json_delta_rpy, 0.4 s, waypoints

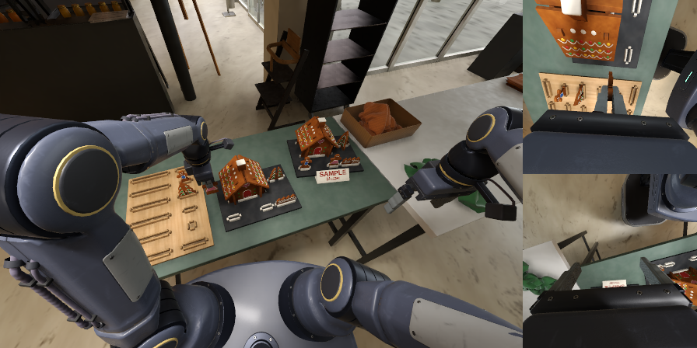R 215 -394 1119, 0 0 -100, 0 100 0, 110. L 416 119 1005, 1 0 -100, -98 -21 -1, 8. Base. Camera 44 -10 1537, 59 -7 -81, -12 -99 0

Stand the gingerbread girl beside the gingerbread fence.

{"right": {"position": {"x": -0.1, "y": -0.4, "z": -0.1}, "rotation": {"roll": 0.1, "pitch": 0.0, "yaw": 0.0}}, "left": {"position": {"x": -14.7, "y": -148.0, "z": 26.8}, "rotation": {"roll": -0.2, "pitch": 0.1, "yaw": -0.1}, "grip": 0.00}, "base": {"forward": 0.1, "left": -0.2, "turn_left": 0.0}}
